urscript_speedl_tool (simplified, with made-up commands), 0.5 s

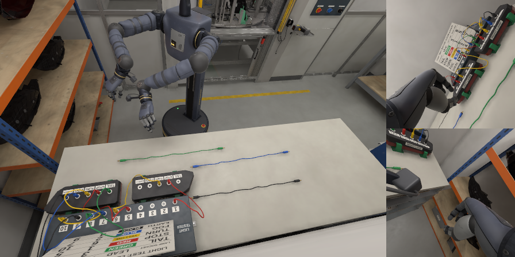R -403 719 757, -8 99 11, -77 1 -64, 6, tips 15 32 125, 15 62 125, 7 44 74, -10 40 66, -21 40 59. L -171 718 537, 40 81 -42, 14 40 90, 5, tips 16 -32 124, 15 -62 126, 6 -44 74, -10 -40 66, -22 -39 60. Base. Camera 908, 5 79 61, 100 -6 0

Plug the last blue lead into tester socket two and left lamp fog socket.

right: speedl(in_tool([0.001, 0.000, -0.001, 0.00, 0.00, 0.00]), a=5)
right: rq_move(241)
right: set_thumb([0.000, 0.000, 0.000])
right: set_index([0.000, 0.000, 0.000])
right: set_middle([0.000, 0.000, 0.000])
right: set_ring([0.000, 0.000, 0.000])
right: set_little([0.000, 0.000, 0.000])
left: speedl(in_tool([-0.002, 0.000, 0.001, 0.00, 0.00, 0.00]), a=5)
left: rq_move(241)
left: set_thumb([0.000, 0.000, 0.000])
left: set_index([0.000, 0.000, 0.000])
left: set_middle([0.000, 0.000, 0.000])
left: set_ring([0.000, 0.000, 0.000])
left: set_little([0.000, 0.000, 0.000])
set_base([0.046, 0.002, 0.204])
